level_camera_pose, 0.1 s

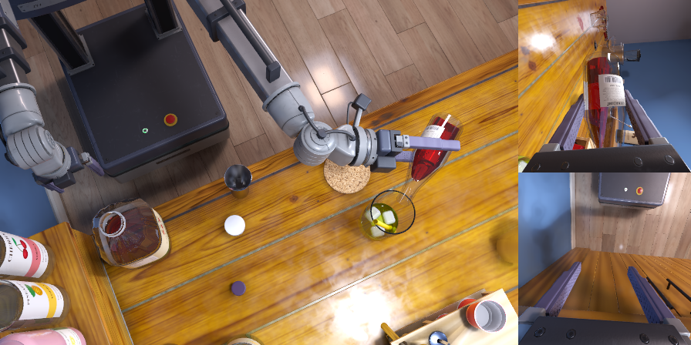R -386 1062 254, 0 100 0, 91 0 41, 80. L 326 874 260, 98 21 0, 21 -98 3, 58. Camera 1978, 0 97 25, 100 0 0
R403766313500600500591500541080 L582719315598521500521402503058

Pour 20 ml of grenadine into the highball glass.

L582718315598520501520402502046
